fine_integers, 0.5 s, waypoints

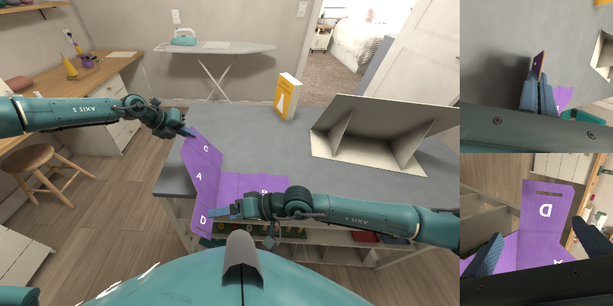R 340 33 62, 8 84 -54, -35 53 77, 95. L 595 167 144, 37 -59 -72, -6 -79 61, 1. Base. Head 3 45. Camera 111 5 537, 71 3 -70, 5 -100 0
34036,3313,6154,-4026,25351,13577,9461,59488,16651,14408,24339,816,4985,108,0,0,0,497,7789

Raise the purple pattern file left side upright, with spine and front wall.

34245,-1334,5069,-10404,18345,10618,3212,59165,12783,16494,27008,475,5574,0,1,-7,-3,484,7779
